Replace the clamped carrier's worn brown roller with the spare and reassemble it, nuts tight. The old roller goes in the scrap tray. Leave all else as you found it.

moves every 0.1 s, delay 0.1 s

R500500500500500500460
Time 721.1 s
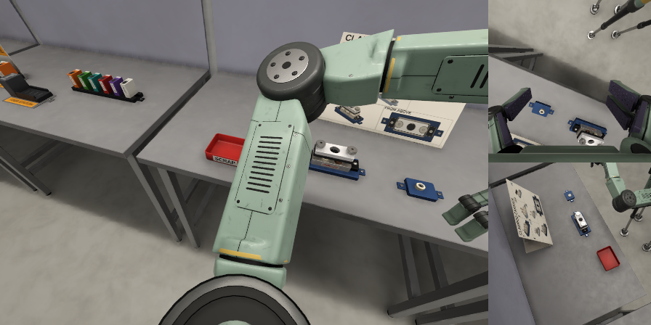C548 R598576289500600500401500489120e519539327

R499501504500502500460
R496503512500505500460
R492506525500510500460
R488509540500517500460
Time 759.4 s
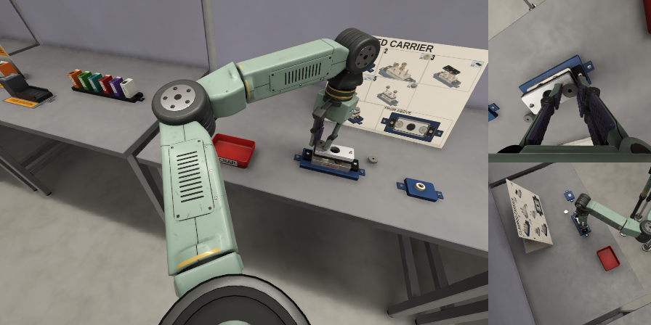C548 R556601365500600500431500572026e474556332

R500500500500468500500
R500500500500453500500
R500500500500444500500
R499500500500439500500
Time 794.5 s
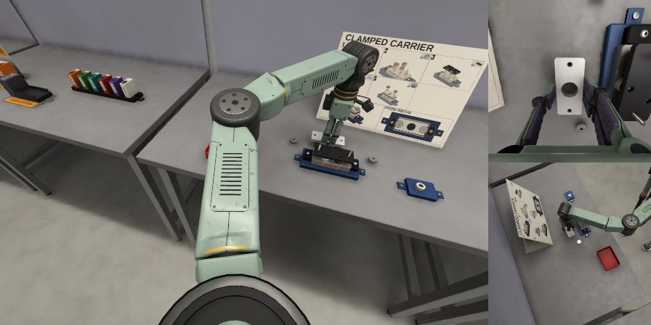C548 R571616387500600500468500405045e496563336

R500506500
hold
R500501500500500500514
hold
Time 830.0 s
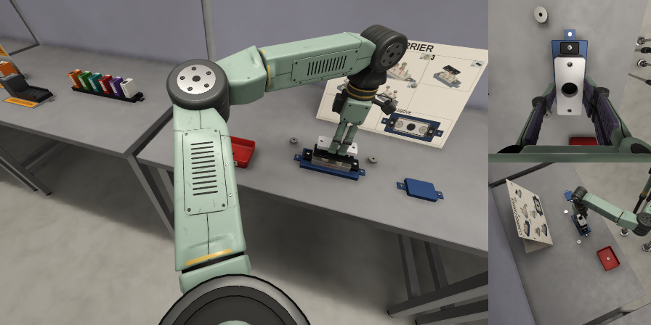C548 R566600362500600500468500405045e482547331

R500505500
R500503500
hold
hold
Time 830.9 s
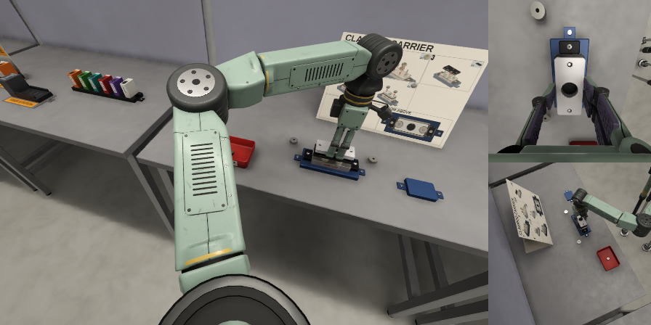C548 R566604362500600500468500405045e481549331

R500504500
R500502500500500500511
hold
hold
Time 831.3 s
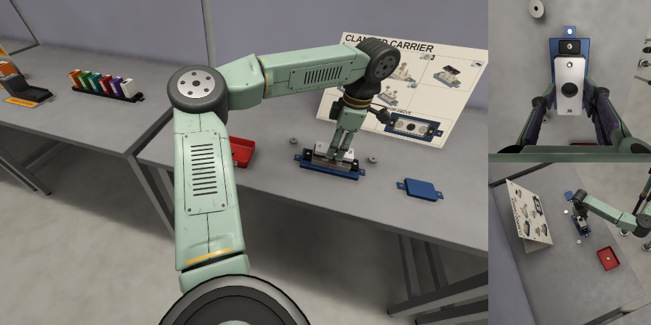C548 R566605362500600500468500405051e481549332

hold
hold
hold
R500493500500500500483
R500486500
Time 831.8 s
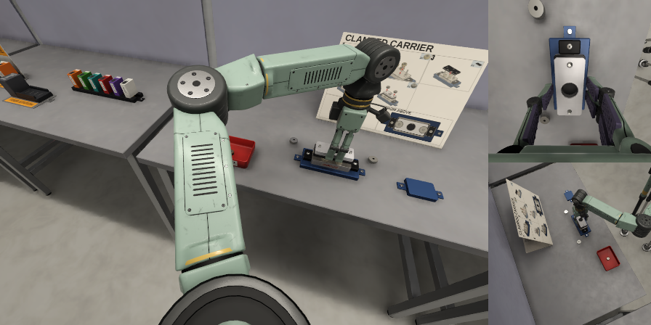C548 R566604362500600500468500405056e481549331

R500483500500499500500
R498486502500498500500
R492492510500491500500
R483498519500483500500
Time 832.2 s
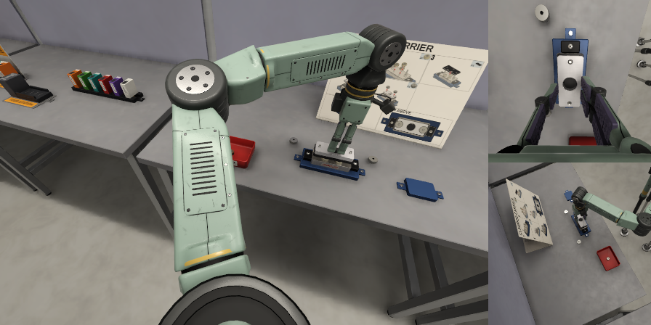C548 R565598364500600500474500403039e481546331

R472502531500471500500
R464504541500462500500
R462509542500461500500
R465516539500464500500
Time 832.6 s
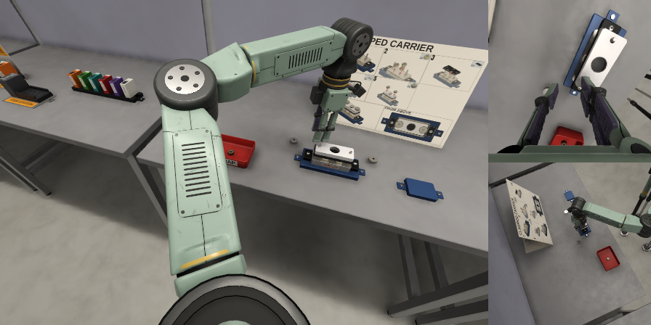C548 R552600379500600500522500402039e476547329

R473520530500472500500
R482520520501481500500
R491517510501490500500
R496514504
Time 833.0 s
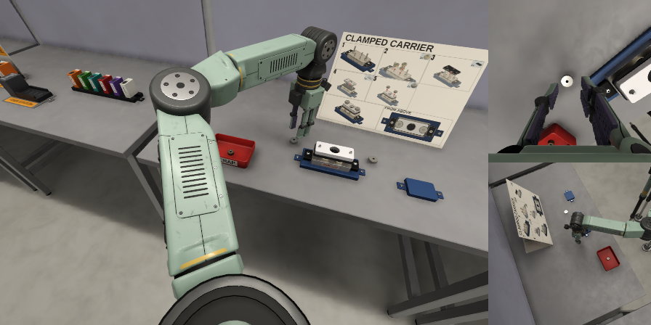C548 R543608388500600500551499414039e474550330

R500508501
R500504500
R500502500
hold
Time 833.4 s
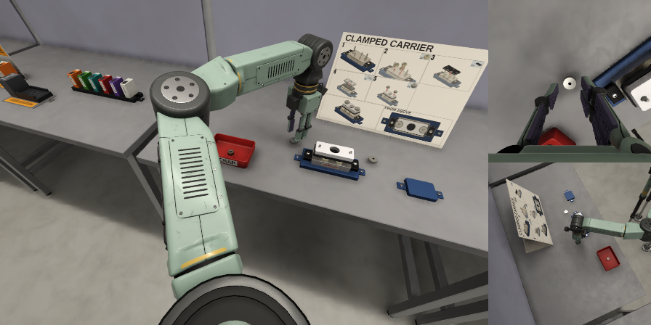C548 R543610388500600500551500414039e473551330

hold
hold
R500506499
R500513500
R500517500
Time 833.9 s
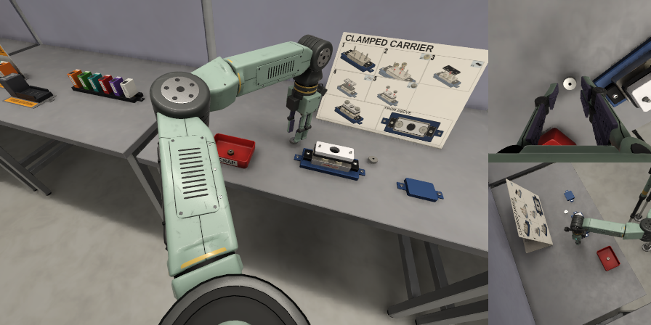C548 R543612388500600500551500414039e473553331

R501516500
R500511500
R500505500
hold
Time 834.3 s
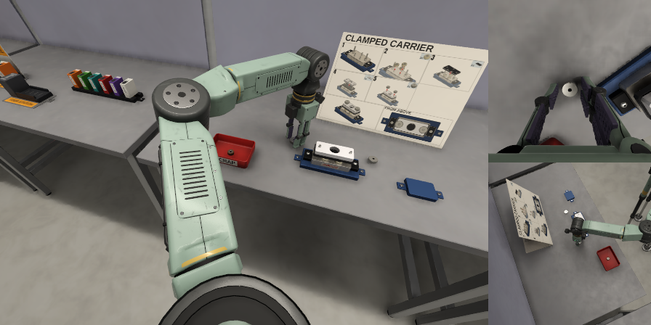C548 R543618388500600500551500414039e473555331

hold
R500500500500500500460
hold
hold
hold
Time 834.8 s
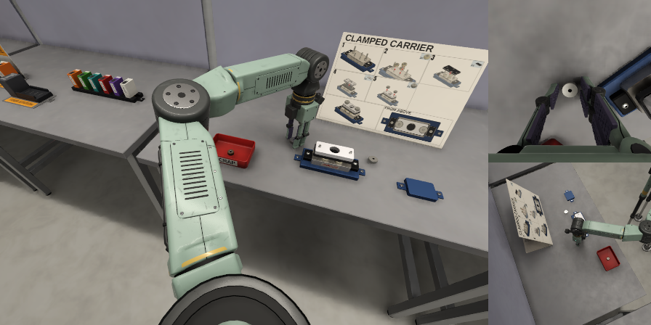C548 R543618388500600500551500414031e473555331

hold
hold
hold
hold
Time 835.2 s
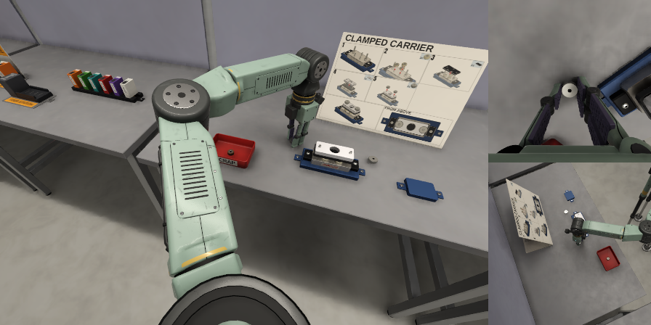C548 R543618388500600500551500414026e473555331

hold
hold
R500496500
R500490500500499500500
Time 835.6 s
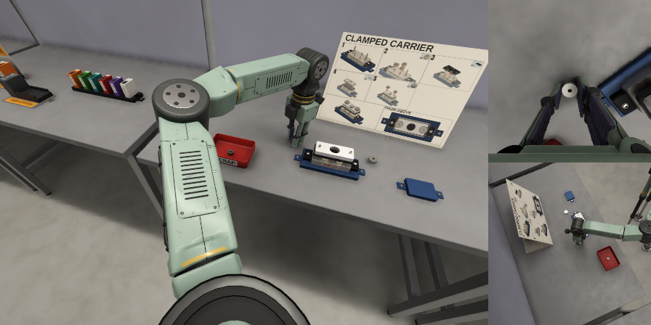C548 R543618388500600500551500414026e473555331

R501480498500494500500
R503471496500487500500
R505464491500471501500
R508462486500456501500
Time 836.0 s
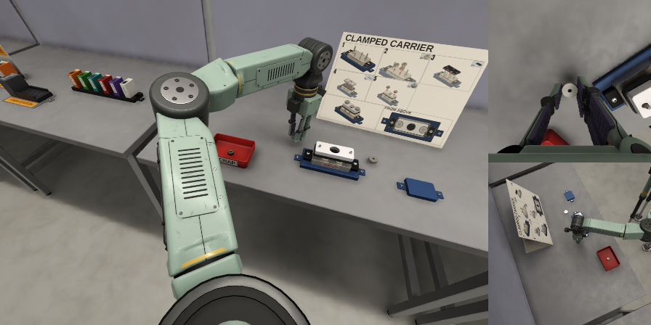C548 R544609387501600500562500422026e474548329

R510469483500446500500e504478493
R510481482500443500500e501489496
R510492483499441500500
R510498483499442500500e500496498
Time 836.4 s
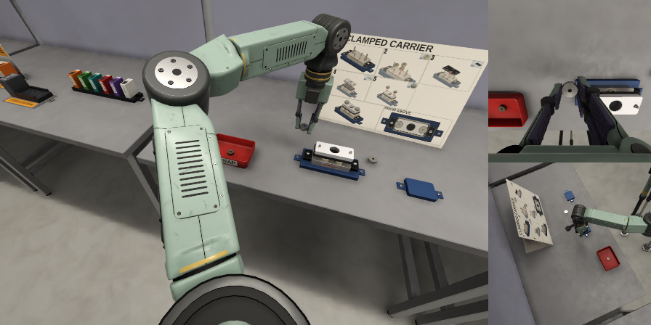C548 R548597380500600501599500490026e475541327

R510500483500444500500e499498498
R510501483500444500500e498501499
R510500483500444500500e500500500
R510501483500444500500e500502501
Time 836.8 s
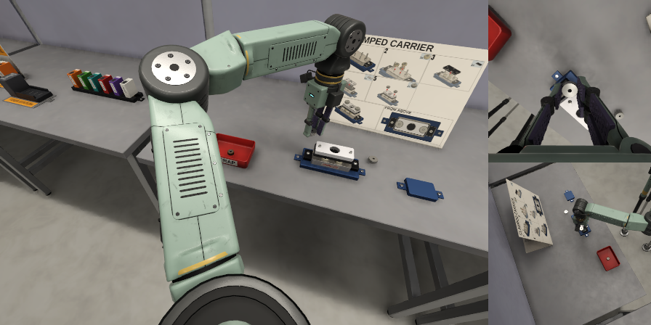C548 R552597373500600500575500566026e475540326

R509502484500446500500e499512505
R508503486499452499500e499512505
R506502490499464499500e500503501
R504501494500479500500
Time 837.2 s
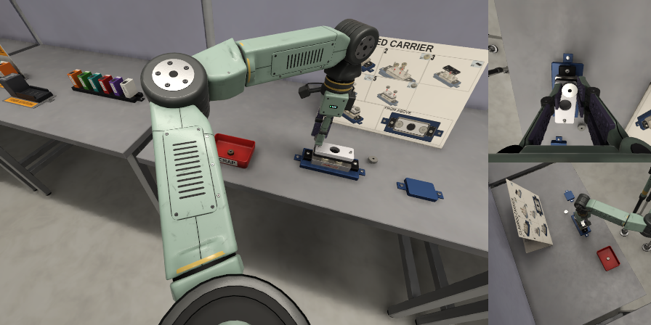C548 R556598366500600500512500599026e474543327

R502500497500491500500
hold
hold
R500499500500500500500
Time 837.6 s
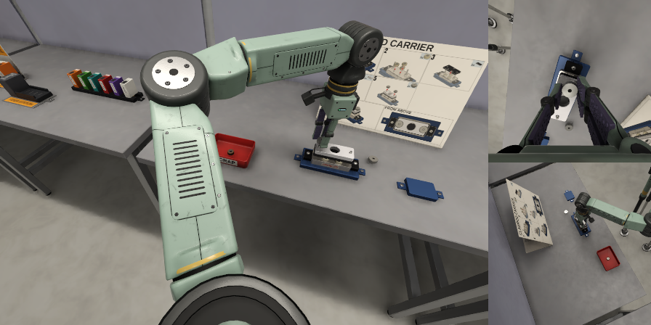C548 R556598365500600500499500600026e475542327

hold
hold
R500503500
R500505500
R500505500
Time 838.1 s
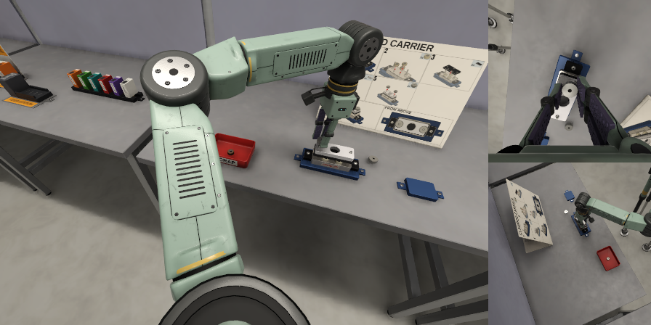C548 R556599365500600500499500600026e475543327

R500504500
R500503500
R500502500
hold
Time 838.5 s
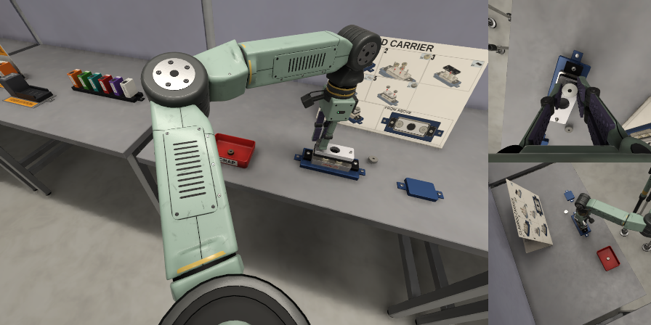C548 R556600366500600500499500600026e474543328

hold
R500501500500515500500
R500501500500532500500
R500501500500547500500
R500501500500555500500
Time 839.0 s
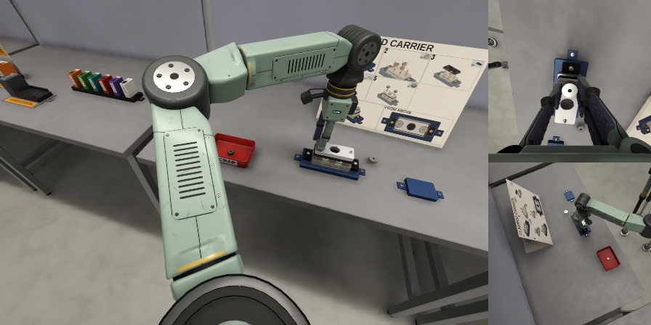C548 R556600366500600500537500593026e474546328

R500501500500559500500
R500501500500559500500
R500501500500559500500
R500501500500559500500
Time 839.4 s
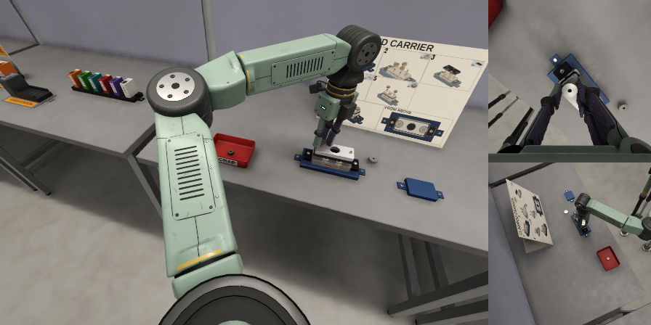C548 R556600365500600500595500532026e474551330

R500501500500560500500e501515505
R500501500500559500500
R500501500500559500500
R500501500500559500500e501502501
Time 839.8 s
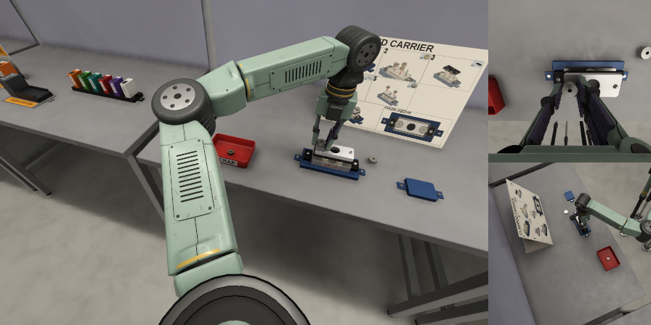C548 R556600366500600500586500449026e474556332

R500501500500560500500e499497499
R500501500500559500500
R500501500500560500500
R500501500500560500500e499498499
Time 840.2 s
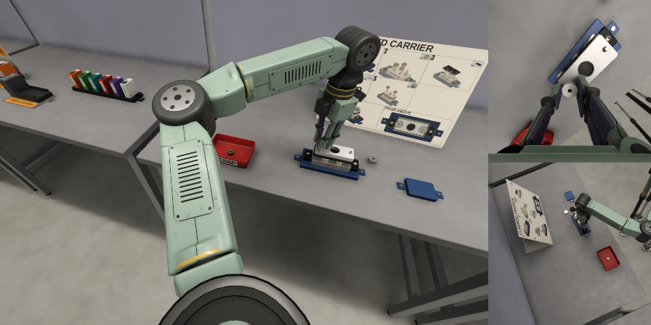C548 R556600366500600500516500401026e474557332

R500501500500559500500
R500501500500558500500
R500501500500558500500
R500501499500559500500e500495499
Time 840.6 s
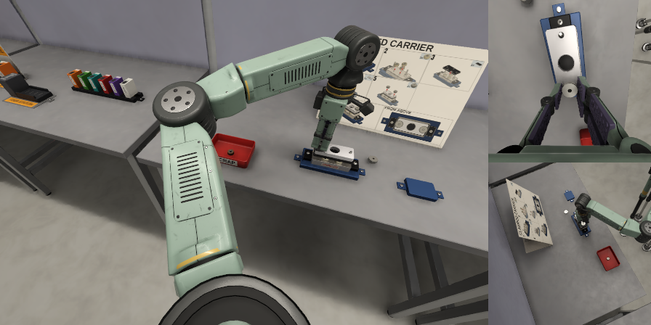C548 R556600366500600500436500423026e474557332

R500501500500560500500e499492498
R500501500500559500500
R500501500500559500500
R500501500500559500500e500496499
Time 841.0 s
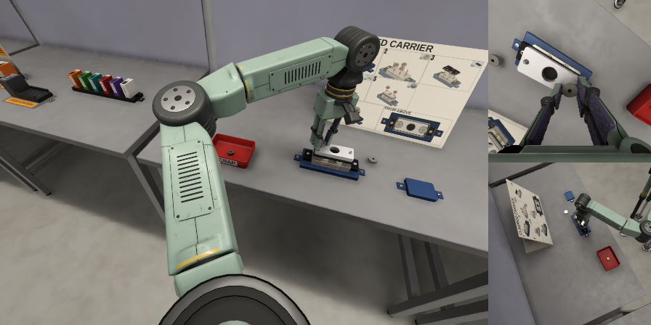C548 R556600366500600500400500499026e474557332

R500501500500560500500
R500501500500557500500
R500501500500544500500
R500501500500528500510
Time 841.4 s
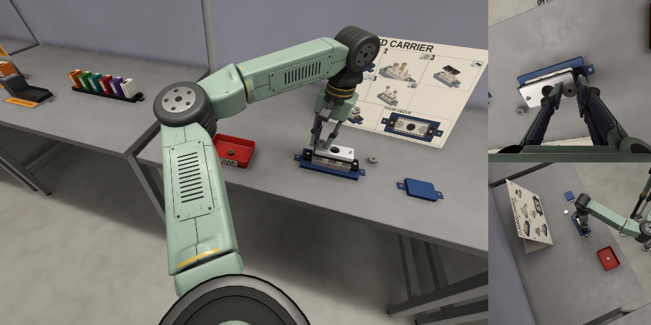C548 R556600366500600500428500569026e474557332

R500501500500514500508
hold
R500500500500501500500
R500500500500497500500
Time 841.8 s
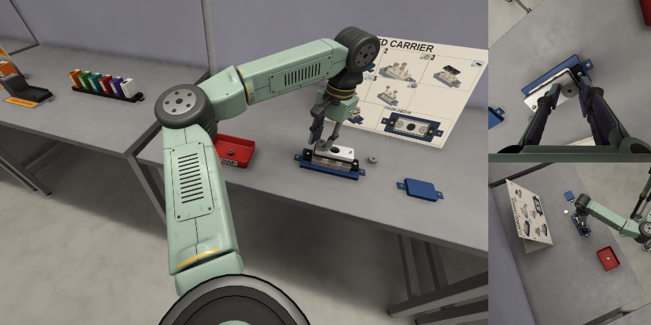C548 R556601366500600500438500578034e474558332

R500499500500481500500
R500499500500464500500
R500499500500451500500
R500499500500444500500
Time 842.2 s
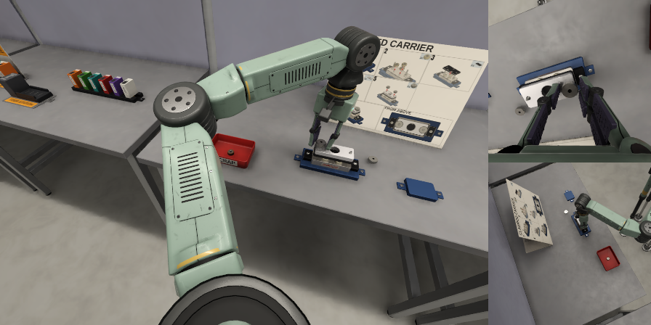C548 R556600366500600500410500543034e474556332

R500500500500441500500
R499500500500442500500
R500500500500440500500
R500500500500441500500
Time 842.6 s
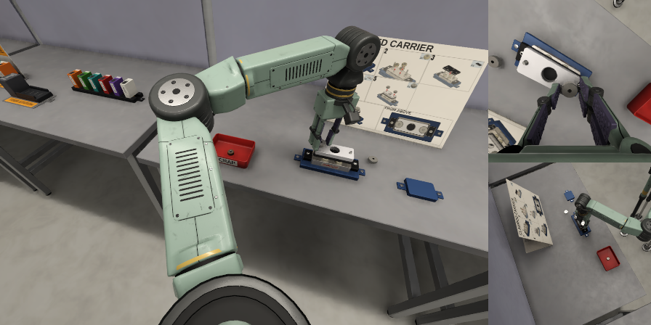C548 R556601365500600500409500458034e474551330

R500500500500441500500e499484494
R499500500500441500500
R500499500500440500500
R501499500500441500500e501499500
